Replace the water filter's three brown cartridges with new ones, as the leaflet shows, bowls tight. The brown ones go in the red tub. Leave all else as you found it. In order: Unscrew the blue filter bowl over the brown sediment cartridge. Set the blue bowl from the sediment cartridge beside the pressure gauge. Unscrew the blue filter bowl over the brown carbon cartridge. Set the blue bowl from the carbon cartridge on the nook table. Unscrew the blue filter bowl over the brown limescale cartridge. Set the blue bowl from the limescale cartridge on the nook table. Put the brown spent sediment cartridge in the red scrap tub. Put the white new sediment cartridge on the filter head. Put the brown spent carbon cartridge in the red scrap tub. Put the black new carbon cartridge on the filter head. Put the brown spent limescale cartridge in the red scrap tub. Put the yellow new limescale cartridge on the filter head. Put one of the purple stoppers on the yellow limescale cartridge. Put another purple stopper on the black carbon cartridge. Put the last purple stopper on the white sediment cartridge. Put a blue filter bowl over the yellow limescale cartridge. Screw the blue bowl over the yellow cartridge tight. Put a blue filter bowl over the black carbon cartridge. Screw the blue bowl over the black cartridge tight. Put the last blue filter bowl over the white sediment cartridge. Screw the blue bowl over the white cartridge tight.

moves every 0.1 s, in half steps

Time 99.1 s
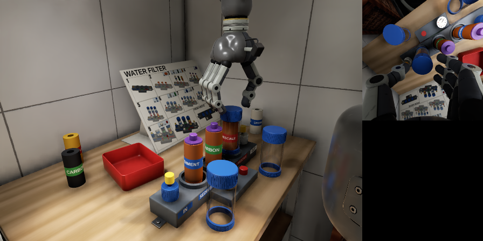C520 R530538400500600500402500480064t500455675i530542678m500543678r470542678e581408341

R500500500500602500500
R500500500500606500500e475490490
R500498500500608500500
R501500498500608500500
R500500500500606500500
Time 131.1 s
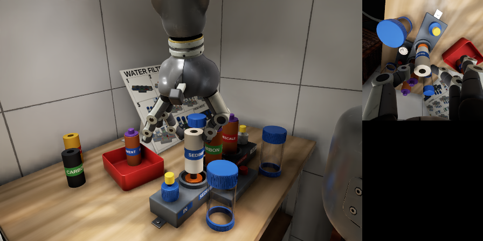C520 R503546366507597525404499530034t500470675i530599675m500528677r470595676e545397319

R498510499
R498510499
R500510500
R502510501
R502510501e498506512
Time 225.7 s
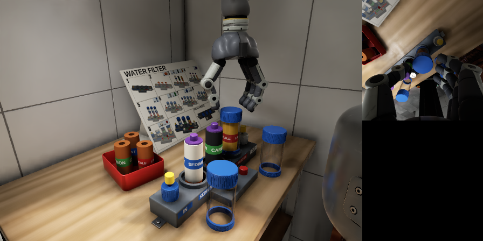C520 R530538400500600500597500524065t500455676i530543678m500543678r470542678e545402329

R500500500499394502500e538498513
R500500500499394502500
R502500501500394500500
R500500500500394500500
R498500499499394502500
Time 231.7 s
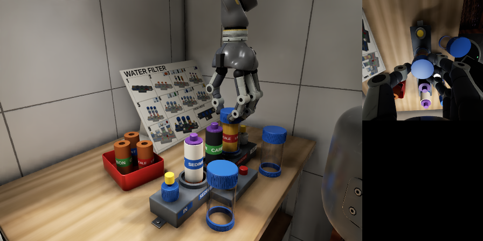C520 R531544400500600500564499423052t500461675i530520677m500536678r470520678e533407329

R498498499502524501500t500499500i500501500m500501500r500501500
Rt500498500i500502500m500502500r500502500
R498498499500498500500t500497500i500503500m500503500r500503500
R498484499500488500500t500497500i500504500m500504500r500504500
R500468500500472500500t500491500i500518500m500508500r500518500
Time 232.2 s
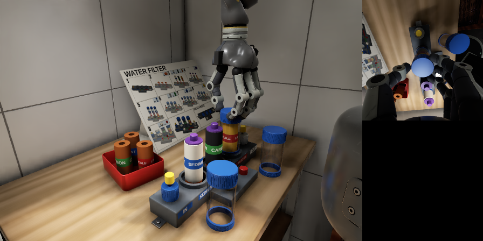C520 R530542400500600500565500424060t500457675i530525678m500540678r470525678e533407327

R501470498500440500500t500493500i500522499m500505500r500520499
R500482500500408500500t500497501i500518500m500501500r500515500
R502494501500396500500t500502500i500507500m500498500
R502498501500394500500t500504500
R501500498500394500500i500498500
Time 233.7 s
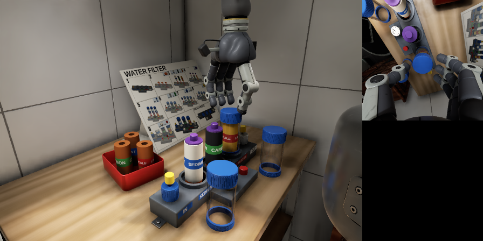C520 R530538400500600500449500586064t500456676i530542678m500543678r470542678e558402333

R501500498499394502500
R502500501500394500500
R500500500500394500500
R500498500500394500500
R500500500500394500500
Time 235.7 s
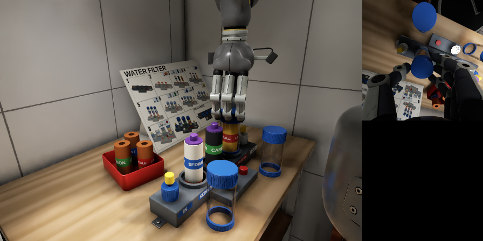C520 R530544400500600500463500407055t500458676i530529678m500537678r470526679e575409343

Ri500495500r500494500
Ri500495500r500494500
Ri500495500r500494499
R500500500500504500500i500495500r500499499
R500500500500528500500i500495500
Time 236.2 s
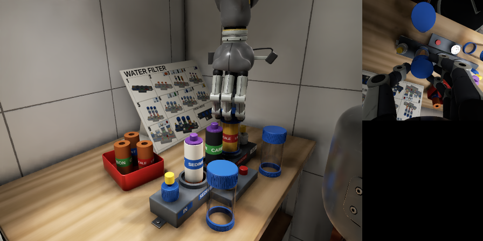C520 R530544400500600500459500409056t500458676i530522678m500537678r470522678e575409343

R500500500500556500500i500495500
R500500500500580500500t500512498i500496499m500493499r500492498
R500500500500596500500t500524494i500491497m500487497r500485496
R502500501500602500500t500534489i500487494m500482495r500480493
R500500500500604500500i500486494
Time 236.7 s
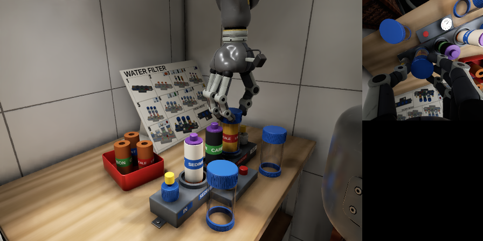C520 R530544400500600499404500470051t500461675i530519677m500535678r470520678e569407341

R501500498500604500500t500533489i500485494m500481495r500480493
R501498498501604498500
R501498498500604497500
R501500498500604500500
R501500498500604500500
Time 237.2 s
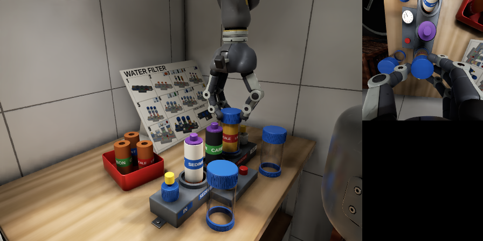C520 R530544401499600500424499565051t500461675i530519677m500535678r470520678e560405338

R501500498498604499500
R500500497498604499500
R500500497498604499500
R501500496498604499500
R501500496500598500500
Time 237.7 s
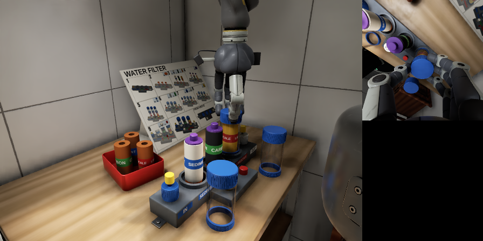C520 R530545401500600500514500599051t500461675i530519677m500535678r470520678e552405335

R500498497500574500500
R500498497497548500500
R500498497497534500500
R500498497500532500500
R500498497500534500500
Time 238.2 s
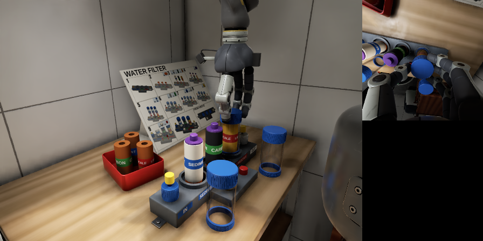C520 R530545401500600501555499584051t500462675i530519677m500536678r470520678e547405333

R500498497499534502500
R500498497499524502500
R500498497500518500500
R500500500500498500500
hold
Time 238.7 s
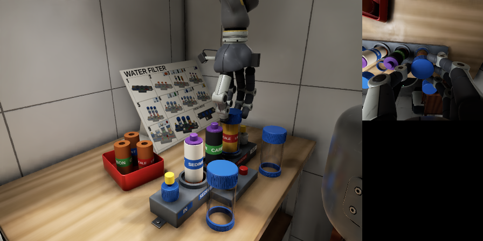C520 R531545401500600501561500579051t500462675i530519677m500536678r470519678e546405333

hold
hold
hold
R500500500500514500500
R500500500500524500500t500525492i500490496m500485496r500486495
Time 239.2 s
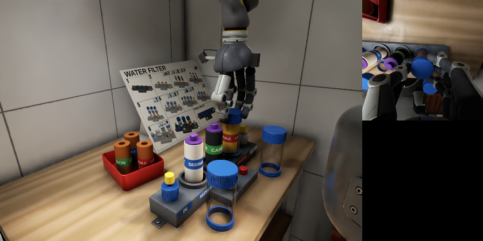C520 R530545401500600501565499576051t500461675i530518677m500536678r470520678e546405333

R500500500500522500500t500509498i500497499m500495499r500495498
R501500498499516502500t500499500i500502500m500501500r500499500
Rt500498500i500504500m500502500r500500499
Rt500497500i500505500m500503500r500501499
Rt500496500i500506500m500504500r500502499
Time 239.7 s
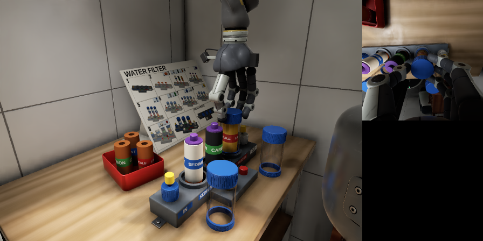C520 R530545401500600500571500570057t500458675i530520677m500539678r470524678e545405333

Rt500487500i500524501m500511500r500518500
Rt500490500i500529500m500508500r500522499
Rt500495500i500523500m500503500
Rt500502500i500508500m500498500r500509500
R500496500t500504500i500499500r500502500
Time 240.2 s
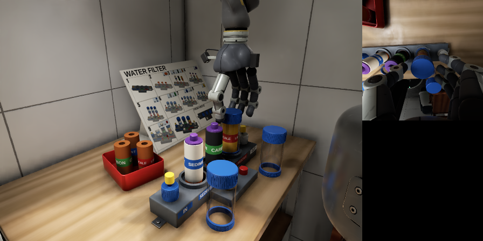C520 R531545400500600500572500570072t500451676i530547677m500546678r470545678e545405333

R500476500i500497501
R501454498500498500500r500499500
R508440496500486500500
R522440492500472500500
R545456483500456500500
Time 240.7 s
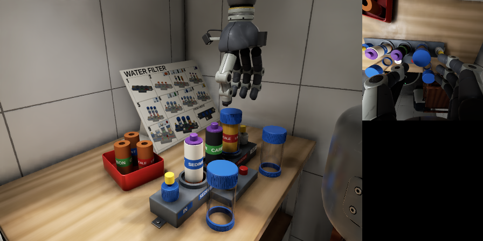C520 R534531399499600501560500580068t500453676i530545678m500545678r470545678e549399326

R565476471498444499500
R581506465498432499500
R586532465498426499500
R571550471500436500500
R549556478500450500500
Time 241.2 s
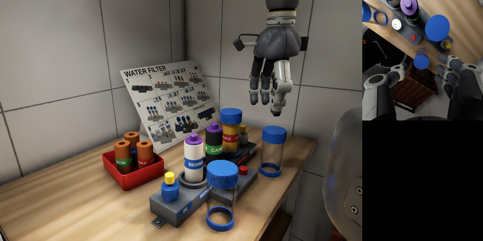C520 R554538390499600501503499600068t500453676i530545678m500545678r470544678e561396322

R531548484498468499500
R519534493498484499500
R508516496500494500500
R501506498500498500500
hold
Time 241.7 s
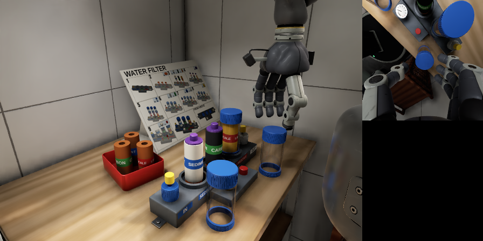C520 R558544388500600500491500600068t500453676i530545678m500545678r470544678e563398327

hold
hold
R497516503
R494532508
R495540506500498500500
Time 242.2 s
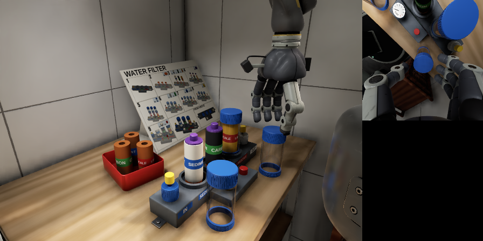C520 R557549390500600500491500600068t500453676i530545678m500545678r470544678e562400330

R499538502
R501528498
R501518498t500504500i500496500m500496500r500496500
R500508500500498500500t500505500i500495500m500495500r500495500
R500502500500496500500i500495500m500495500r500495500
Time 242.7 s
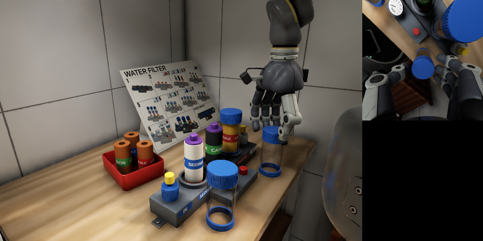C520 R557555390500600500489500599062t500456676i530541678m500541678r470541678e562403335

Rt500505500i500495500m500495500r500495500
Rt500505500i500494500m500495500r500495500
Rt500505500i500494500m500495500r500495500
Rt500505500i500494500m500499500r500495500
Rt500499500i500494500r500495500
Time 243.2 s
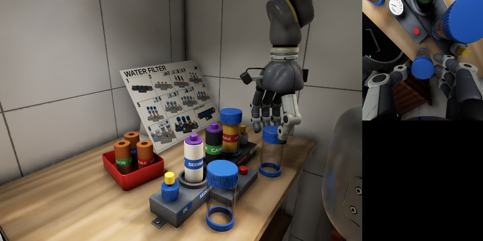C520 R557555390500600500488500599054t500461676i530533678m500539679r470534678e562403335

Rt500499500i500494500r500495500
Ri500494500r500495500
Ri500494500r500495500
Ri500494500r500495500
Ri500494500r500495500
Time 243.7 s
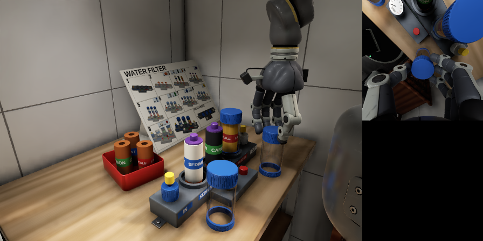C520 R557555390500600500488500599056t500460676i530524678m500539679r470527678e562403335

Ri500494500r500495500
Ri500494500r500495500
Ri500494500r500501500
Ri500494500r500501500
Ri500493499
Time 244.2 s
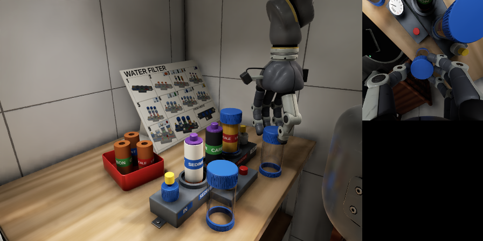C520 R557555390500600500488500599056t500459676i530519679m500538678r470525678e562403335

Ri500492499
Ri500492499
Ri500492499
Rt500501500i500492499
Rt500506499i500494497m500497499r500497499
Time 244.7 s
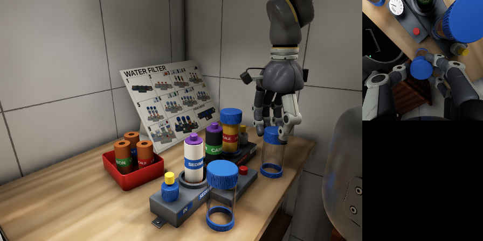C520 R557555390500600500488500599057t500458676i530513680m500538678r470525678e562403335

R500494500500498500500t500519496i500489495m500490498r500491497
R500466500500492500500t500531491i500483492m500484496r500485495
R500434500502480501500t500533489i500481491m500484496r500484494
R497402497500452500500t500533489i500480491m500482496r500482494
R494384498500428500500
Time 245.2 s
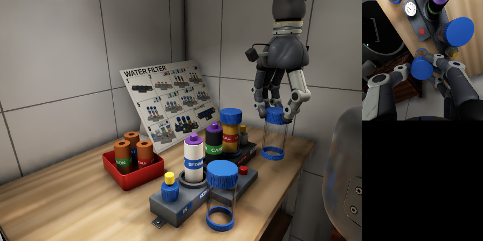C520 R556538389500600500462500592051t500461675i530512678m500535678r470523677e565397325

R489386501500414500500
R486398499498408499500
R478412498498406499500
R471422497498404499500
R463430495498402499500
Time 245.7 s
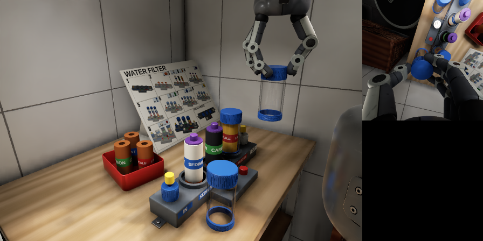C520 R551512389500600501404500528050t500461675i530512678m500535678r470523677e568390308

R451440493498398499500
R441454493498394499500
R434470492499394502500
R427486491499394502500
R424502489500396500500
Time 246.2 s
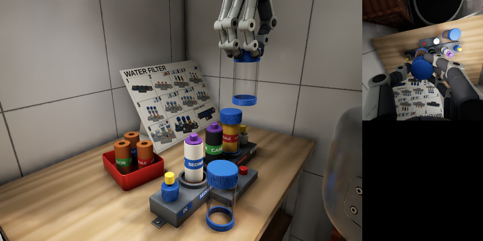C520 R533503386500600500426500433050t500461675i530512678m500535678r470523677e566389304

R424516489500402500500
R430528491500410500500
R442532491500428500500
R461530494500452500500
R477520496502472501500
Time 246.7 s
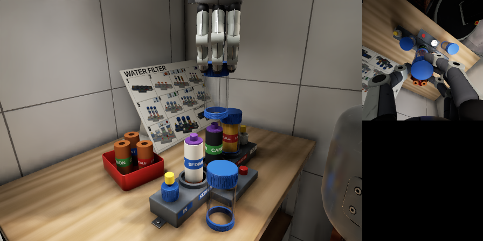C520 R517511384501600500485500401050t500461675i530512678m500535678r470523677e563391312

R490510500
R498502499i500482492
R501500498499500502500
hold
hold
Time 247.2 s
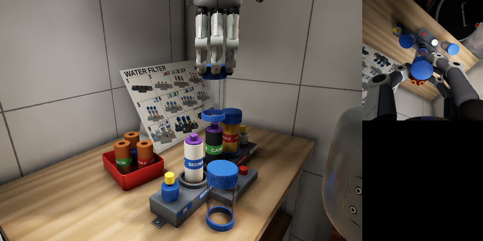C520 R517511384500600500487500401050t500461675i530512678m500535678r470523677e563392313

R500498500
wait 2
R504506498499500502500
R507516495499500504500
R505524497
R501530498
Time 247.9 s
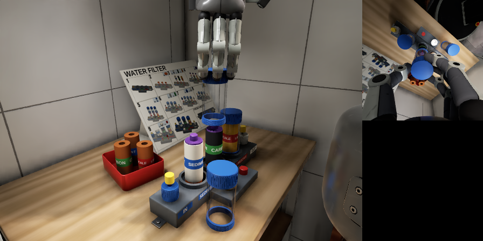C520 R517515383498600500487500401050t500461675i530512678m500535678r470523677e564392314

R500540500
R500548500
R500554500
R500562500
R500564500
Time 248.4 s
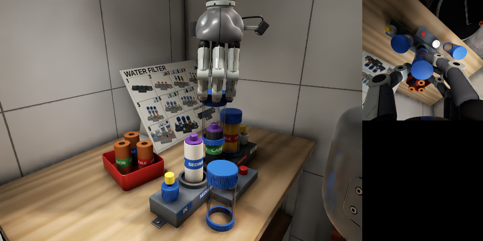C520 R517529383498600500487499401050t500461675i530512678m500535678r470523677e562396323

R500560500
R500546500
R500534500
R501522498
R501514498
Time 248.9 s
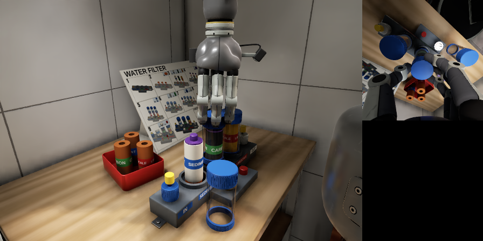C520 R517541384498600500487500401050t500461675i530512678m500535678r470523677e560400330

R501510498
R500508500500504500500
R500506500500528500500
R498506499500556500500
R497506497500582500500
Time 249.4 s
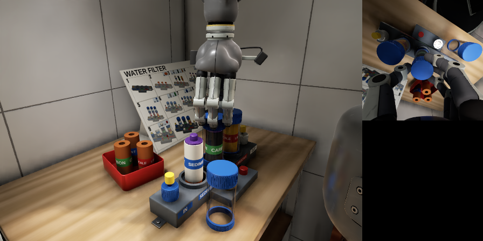C520 R517542383498600500467500406050t500461675i530512678m500535678r470523677e559400330

R497506497500600500500i500483493m500481495
R497506497500608500500
R496504499500608500500
R496504499500608500500
R497504500500608500500
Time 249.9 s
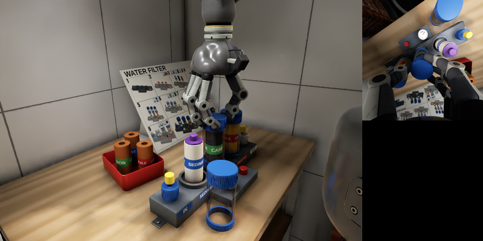C520 R517543383499600502403499477050t500461675i530512678m500535678r470523677e551399326

R497504500500608500500
R497504500500608500500
R499502502500608500500
R499502502500610500500
R499502502500608500500e460506485
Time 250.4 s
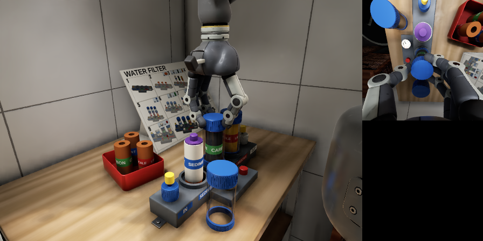C520 R516543384501600502431499572050t500461675i530512678m500535678r470523677e543400322

R500502503500608500500
R500502503500608500500
R500502503500608500500
R502502501500608500500
R502502501500608500500
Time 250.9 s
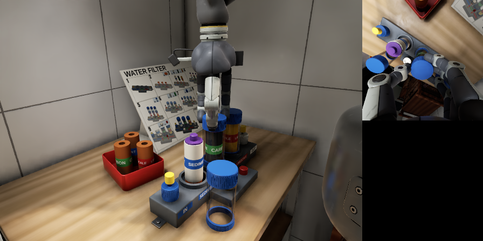C520 R516543384501600500527499596050t500461675i530512678m500535678r470523677e533402319

R502502501498608499500
R503502500498608499500
R503502500500608500500
R504502498500608500500
R504502498500608500500
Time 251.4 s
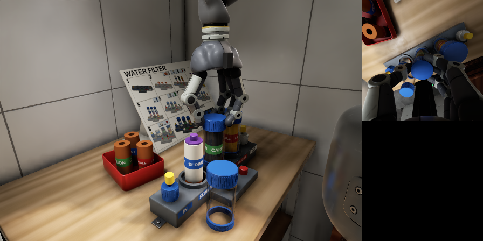C520 R517543385501600499597500525050t500461675i530512678m500535678r470523677e524405316

R503502497500608500500
R503502497500606500500e453522479
R503502497500598500500
R500502497500562500500
hold
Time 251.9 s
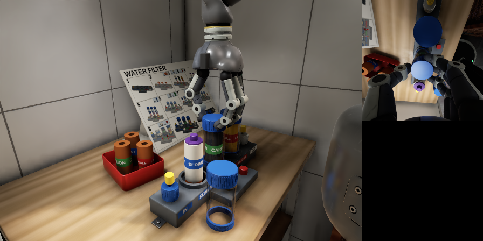C520 R517543384500600499580500440050t500461675i530512678m500535678r470523677e514409311

hold
hold
R500502500500502500500t500517496i500492497m500490498r500491497
Rt500499500i500499500m500499500r500499500
R498502499500502500500t500499500i500501500m500501500r500501500
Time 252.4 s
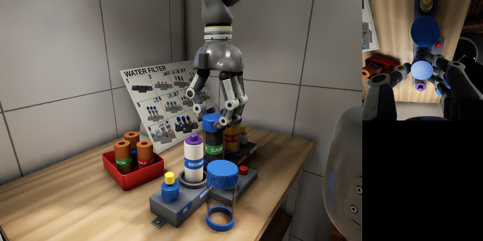C520 R517543384500600499579499438052t500460675i530512679m500536678r470524678e513410310

R498500499500498500500t500498500i500503500m500503500r500503500
R497488497500488500500t500497500i500504500m500504500r500504500
R494474495503472500500t500493500i500512499m500508500r500513500
R494474495503440500500t500490500i500521498m500508500r500517500
R497482497500408500500t500494500i500529497m500504500r500513500
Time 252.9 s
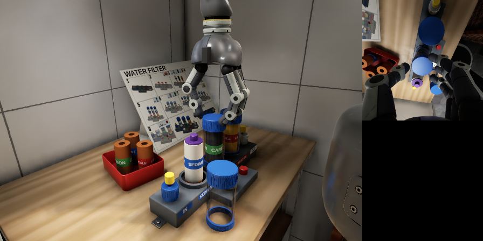C520 R517539383500600500591500459066t500454676i530525678m500543678r470535678e517406308

R500492503500394500500t500499500m500499500
R500498503500392500500t500504500i500510500
R500498500500394500500t500505500i500500501
R500498500500394500500
R500500500500394500500
